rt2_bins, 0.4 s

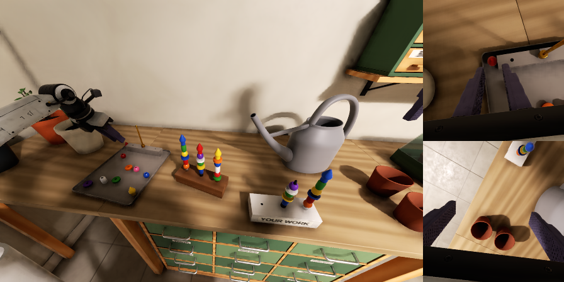R 392 -386 328, 0 0 -100, 94 34 0, 128. L 643 490 82, 43 -7 -90, -15 -99 1, 31. Base. Head 6 35. Camera 158 9 444, 81 9 -57, 10 -99 0

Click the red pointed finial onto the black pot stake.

0 128 128 128 128 128 128 0 147 128 120 129 129 130 193 128 128 128 128 128
